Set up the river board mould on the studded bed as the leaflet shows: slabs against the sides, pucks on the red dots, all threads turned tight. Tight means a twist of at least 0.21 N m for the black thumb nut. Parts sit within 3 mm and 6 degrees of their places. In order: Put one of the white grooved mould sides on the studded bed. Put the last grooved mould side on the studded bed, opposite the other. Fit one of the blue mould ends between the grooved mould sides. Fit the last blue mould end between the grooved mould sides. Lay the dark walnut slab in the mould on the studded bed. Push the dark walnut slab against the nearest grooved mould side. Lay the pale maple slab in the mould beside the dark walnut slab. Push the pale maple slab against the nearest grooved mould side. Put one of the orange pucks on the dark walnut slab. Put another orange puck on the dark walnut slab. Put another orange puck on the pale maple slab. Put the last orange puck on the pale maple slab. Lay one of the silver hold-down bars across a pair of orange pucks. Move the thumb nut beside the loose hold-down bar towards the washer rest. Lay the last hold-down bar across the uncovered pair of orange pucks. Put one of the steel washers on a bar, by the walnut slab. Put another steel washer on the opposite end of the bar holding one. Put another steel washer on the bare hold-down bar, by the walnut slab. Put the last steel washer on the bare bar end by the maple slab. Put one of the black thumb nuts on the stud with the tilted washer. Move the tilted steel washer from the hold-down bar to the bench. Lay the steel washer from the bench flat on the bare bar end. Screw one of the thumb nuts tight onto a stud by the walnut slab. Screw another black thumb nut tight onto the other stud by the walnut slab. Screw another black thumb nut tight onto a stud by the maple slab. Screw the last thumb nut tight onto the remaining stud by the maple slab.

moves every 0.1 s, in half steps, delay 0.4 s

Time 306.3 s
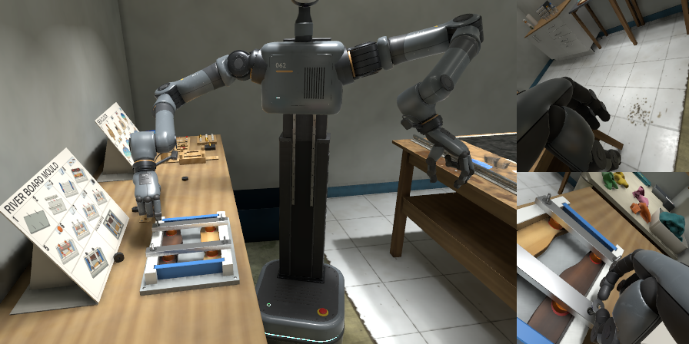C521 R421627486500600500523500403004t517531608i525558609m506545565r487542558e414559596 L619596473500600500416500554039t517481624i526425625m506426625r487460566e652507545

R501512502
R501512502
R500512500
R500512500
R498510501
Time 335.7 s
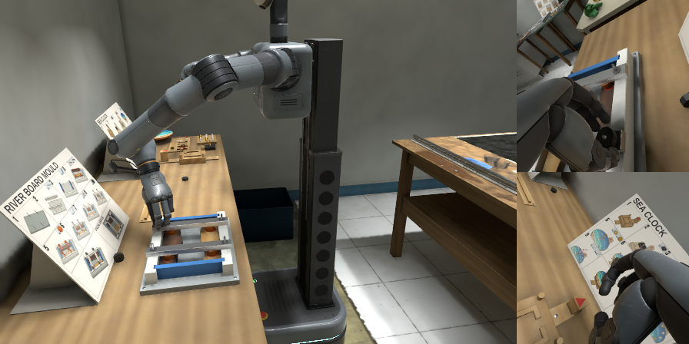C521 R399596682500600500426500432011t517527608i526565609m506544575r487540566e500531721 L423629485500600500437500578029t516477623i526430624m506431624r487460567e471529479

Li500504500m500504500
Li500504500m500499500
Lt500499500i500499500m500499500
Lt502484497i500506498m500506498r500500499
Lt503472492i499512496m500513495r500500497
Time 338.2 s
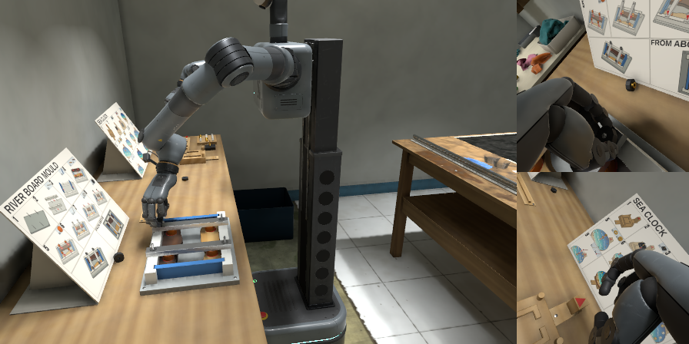C521 R399596682500600500426500432011t517527608i526565609m506544575r487540566e500531721 L423630486500600500530500595017t517472623i525438624m506439624r486457556e482519473

L502498499501536502500
L502498499500536500500
L502498499500538500500
L502498499500538500500
L503498501500538500500e519488497
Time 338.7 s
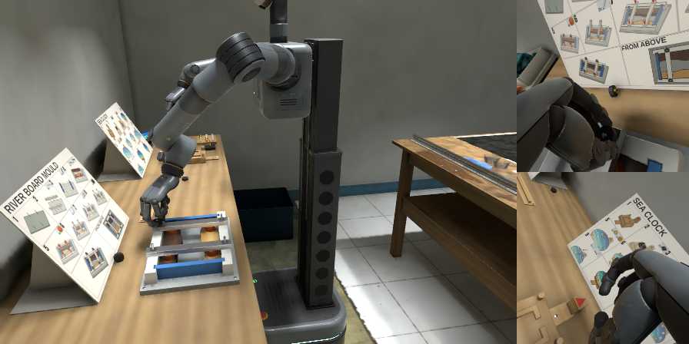C521 R399596682500600500426500432011t517527608i526565609m506544575r487540566e500531721 L423630486500600500561500579017t518471623i525437624m506439624r486457556e489517471

L501498502500538500500t499466485
L501498502500528500500
L503498501501514502500
hold
hold
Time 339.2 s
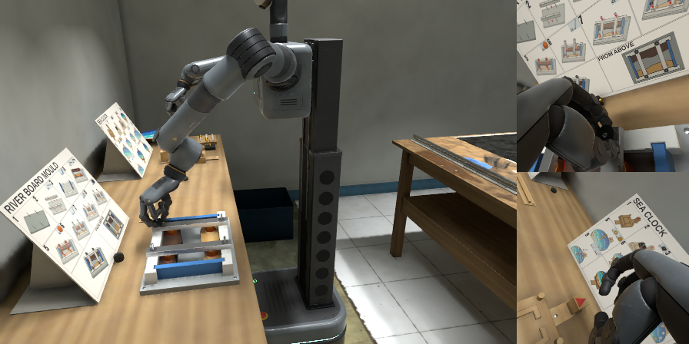C521 R399596682500600500426500432011t517527608i526565609m506544575r487540566e500531721 L423630486500600500585500553017t520471623i525437624m506439624r486457556e495514470

Lt497466485i498521492
hold
L501498502500502500500
L500498500500508500500
L500498500500516500500
L503498501500526500500t496466485
L503498501500534500500
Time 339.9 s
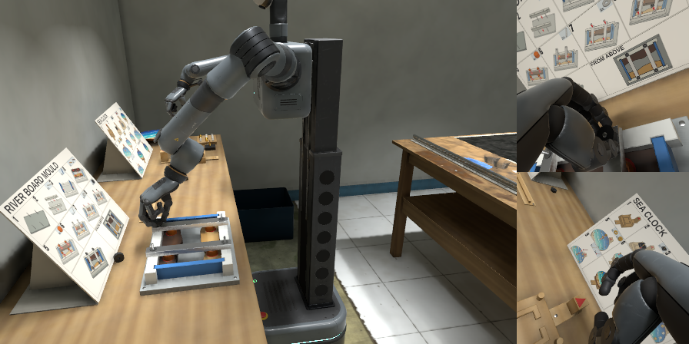C521 R399596682500600500426500432011t517527608i526565609m506544575r487540566e500531721 L423630486499600500587500549017t520471623i525437624m506439624r486457556e496514469

L503498501500538500500e521500496
L502498499500536500500
L502498499500524500500
L500500500500498500500t495467485
hold
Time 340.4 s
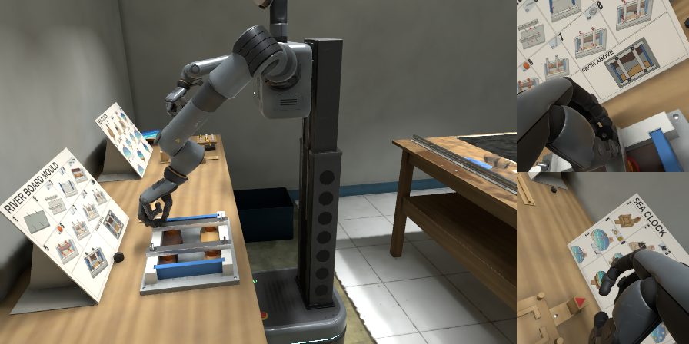C521 R399596682500600500426500432011t517527608i526565609m506544575r487540566e500531721 L423630486500600500596500529017t520471623i525437624m506438624r486457556e500514469

L502498499
hold
hold
Lt496471488i499517493m500515492
Lt497487497i500507498m500507498
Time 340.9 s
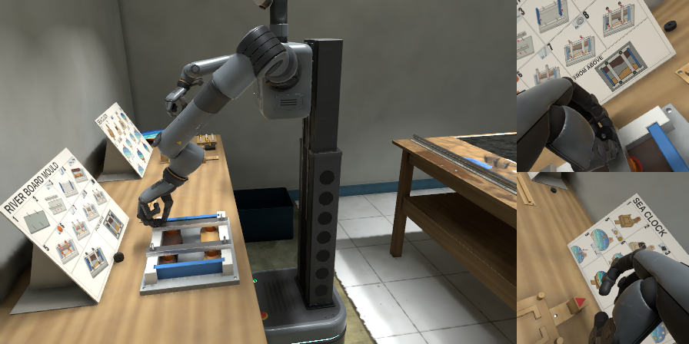C521 R399596682500600500426500432011t517527608i526565609m506544575r487540566e500531721 L423630486500600500598500522017t519471623i525438624m506438624r486457556e500514469

Lt500501500i500499500m500500501
Lm500499500
Lt499501500i500499500m500498500
Lt499502500i500499500m500498499
Lt499504499i500496499m500496499r500500501
Lt498510500i501490500m500489500r500501505
Li501489500m500489500
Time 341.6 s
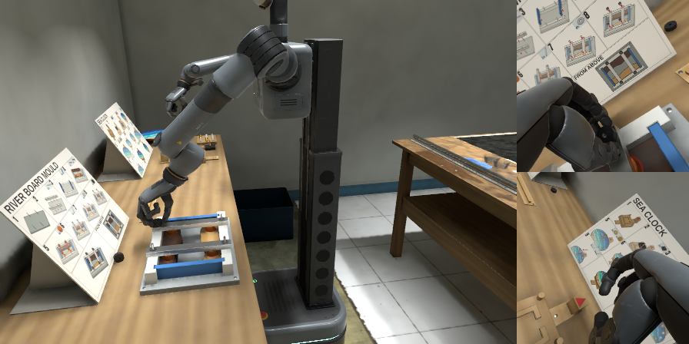C521 R399596682500600500426500432011t517527608i526565609m506544575r487540566e500531721 L423629486500600500598500521022t520474623i525435625m506436625r486457556e500514469

Lr500501505
Li500497500m500497500r500501505
Lt499500500r500501505
L501498502
L501478502
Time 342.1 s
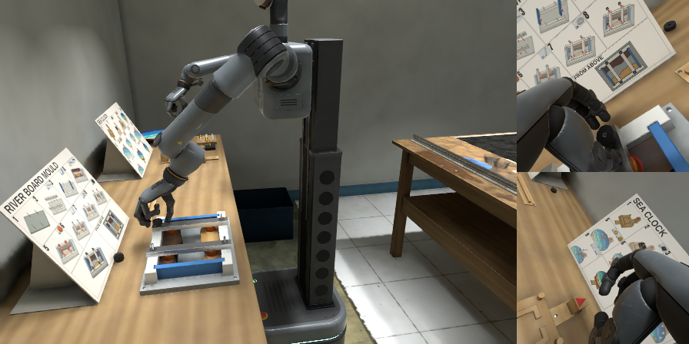C521 R399596682500600500426500432011t517527608i526565609m506544575r487540566e500531721 L424629486500600500598500521043t518483623i526423625m506424624r487459561e500514469

L501450504e537486497
L499440539
L499446578
L495464609
L493486624499502498500
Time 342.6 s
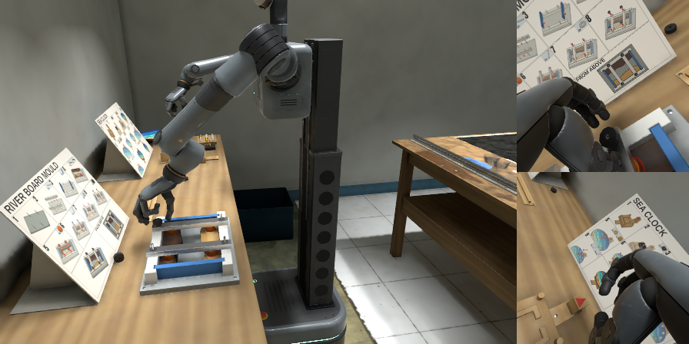C521 R399596682500600500426500432011t517527608i526565609m506544575r487540566e500531721 L423624486500600500598500521044t517484623i526423625m506423624r487460566e504512468

L494498629
L495500630500502500500e403508528
L495500630e394510539
L495500630500502500500e392520550
L497500629500502500500e395524559
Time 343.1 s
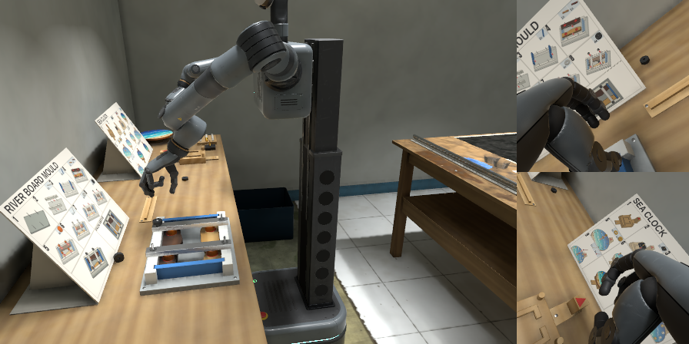C521 R399596682500600500426500432011t517527608i526565609m506544575r487540566e500531721 L422616515500600500598500520044t517484623i526423625m506423624r487460566e495512470

L497500629500504500500e396518576
L495500630e401518589
L495500630
L497500629500502500500
L497500629
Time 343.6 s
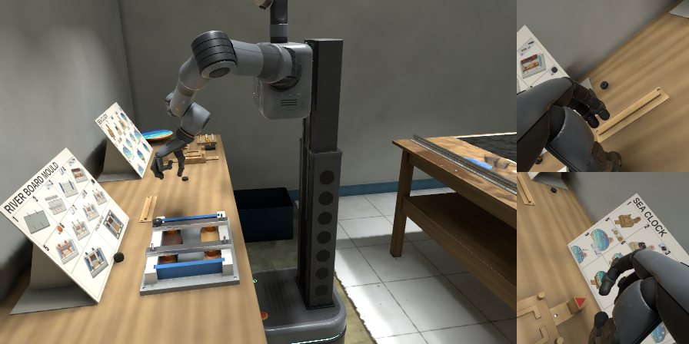C521 R399596682500600500426500433011t517527608i526565609m506544575r487540566e500531721 L420616551500600500598500518044t517484623i526423625m506423624r487460566e466516485

L497500629
L496502628501504502500
L496516618
L497536605
L497556572
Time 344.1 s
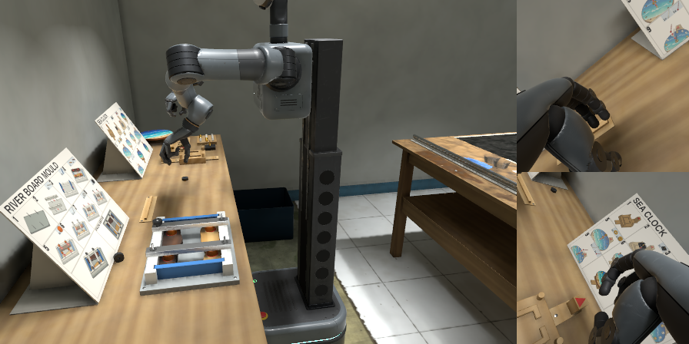C521 R399596682500600500426500432011t517527608i526565609m506544575r487540566e500531721 L419616586500600499599500517044t517484623i526423625m506423624r487460566e446525513

L498568533
L498562508
L499548498
L501528497
hold
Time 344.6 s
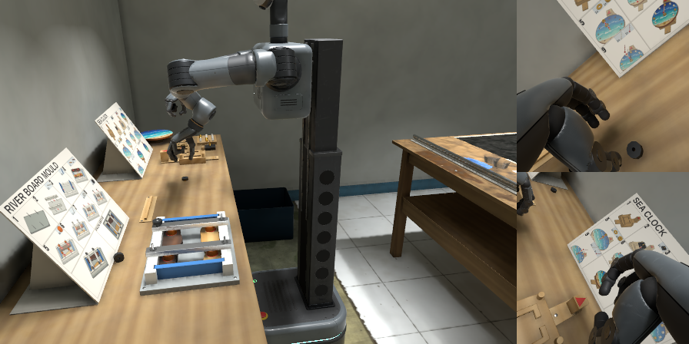C521 R399596683500600500426500432011t517527608i526565609m506544575r487540566e500531721 L418628610500600499599500515044t517484623i526423625m506423624r487460566e442537536

hold
hold
L499526498502500499500
L499550498
L501552497
